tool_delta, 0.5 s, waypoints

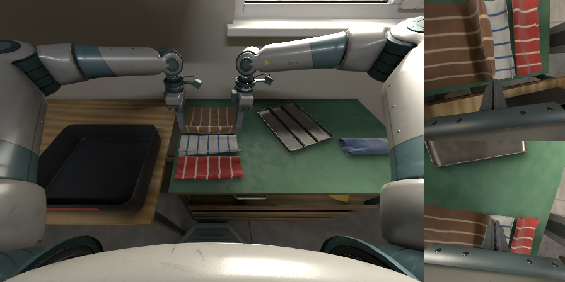R 117 456 440, 0 99 -13, 0 -13 -99, 3. L -133 455 438, 0 99 -14, 0 -14 -99, 2. Base. Head 0 52. Camera 552, 0 79 61, 100 0 0

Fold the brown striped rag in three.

R500449518487500500503 L501449518488500500498 B500500500 E501500
